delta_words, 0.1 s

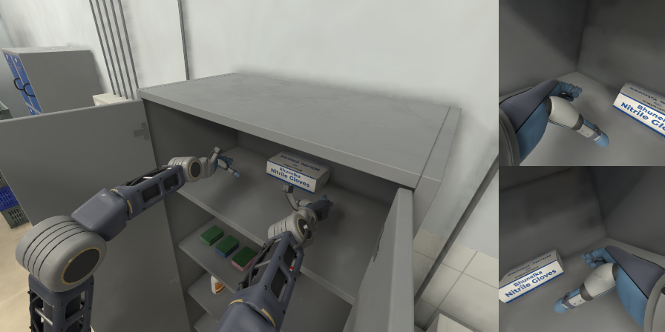R 175 430 559, -11 35 93, 99 0 12, 81, tips 13 -11 103, 18 89 104, 3 90 105, -11 90 102. L -50 429 734, 82 50 28, 33 0 -95, 81, tips 13 11 103, 18 -89 104, 3 -89 105, -11 -90 102. Camera 519, 1 50 87, 100 -1 0

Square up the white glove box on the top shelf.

done
